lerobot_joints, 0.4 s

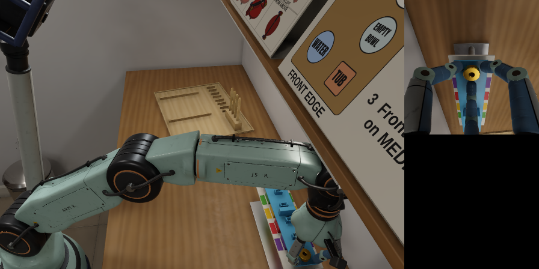R joints 17 37 41 3 92 -166, 589 -168 133, -1 0 -100, -86 51 1, 33, tips 0 -25 147, 21 12 146, -22 12 146. Torso joints 129. Base. Camera 320 -516 756, 10 78 -62, 99 -12 0
{"j1.pos": 16.9, "j2.pos": 36.6, "j3.pos": 40.6, "j4.pos": 3.5, "j5.pos": 91.8, "j6.pos": -165.9, "grip.pos": 23, "thumb_x.pos": 0.0, "thumb_y.pos": -24.8, "thumb_z.pos": 146.9, "index_x.pos": 21.0, "index_y.pos": 12.0, "index_z.pos": 146.3, "middle_x.pos": -21.8, "middle_y.pos": 12.3, "middle_z.pos": 146.4, "t1.pos": 129.3, "forward.pos": 0.0, "left.pos": 0.0, "turn_left.pos": 0.0}

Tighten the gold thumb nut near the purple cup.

{"j1.pos": 16.7, "j2.pos": 35.7, "j3.pos": 42.3, "j4.pos": 3.0, "j5.pos": 90.3, "j6.pos": -166.1, "grip.pos": 19, "thumb_x.pos": 0.0, "thumb_y.pos": -18.8, "thumb_z.pos": 145.9, "index_x.pos": 17.0, "index_y.pos": 10.0, "index_z.pos": 146.3, "middle_x.pos": -17.8, "middle_y.pos": 10.3, "middle_z.pos": 146.4, "t1.pos": 129.3, "forward.pos": 0.0, "left.pos": 0.1, "turn_left.pos": 0.0}
